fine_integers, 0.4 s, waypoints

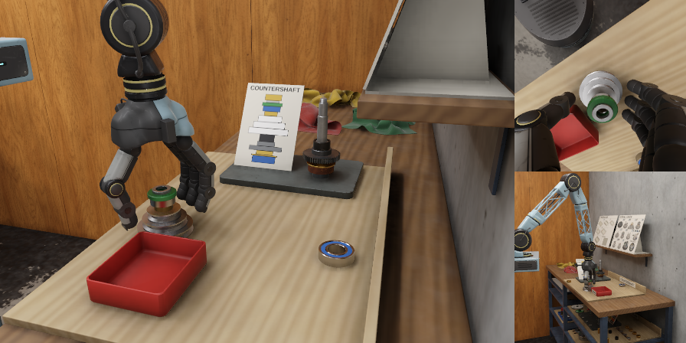R 527 150 62, 1 3 -100, 42 91 3, 88, tips 0 -56 176, 30 54 178, 0 55 178, -30 54 178. Camera 960 -362 373, -42 83 -37, 90 45 -2
52728,15017,6233,6802,30624,543,8797,0,-5644,17567,3034,5410,17807,0,5483,17834,-3034,5409,17787

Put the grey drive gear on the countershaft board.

51756,19563,13947,6022,30735,556,8586,0,-5544,17567,3034,5310,17807,0,5383,17834,-3034,5309,17787
